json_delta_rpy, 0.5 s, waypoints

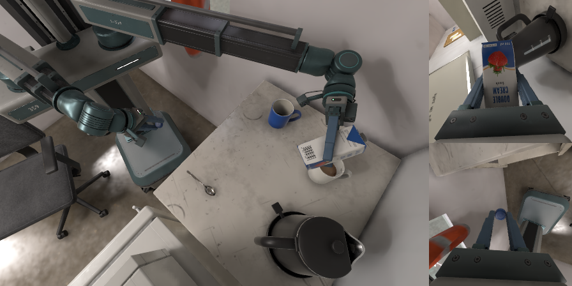R 430 133 993, -20 48 -85, 0 -87 -49, 26. L 850 427 1147, 65 -73 -20, 18 40 -90, 54. Camera 858 145 1585, -39 18 -90, 53 84 -6

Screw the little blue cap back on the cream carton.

{"right": {"position": {"x": -0.1, "y": -0.2, "z": 0.2}, "rotation": {"roll": 0.1, "pitch": 0.0, "yaw": 0.0}, "grip": 0.25}, "left": {"position": {"x": -2.7, "y": -4.7, "z": -5.8}, "rotation": {"roll": 3.3, "pitch": -1.3, "yaw": -1.5}, "grip": 0.64}}
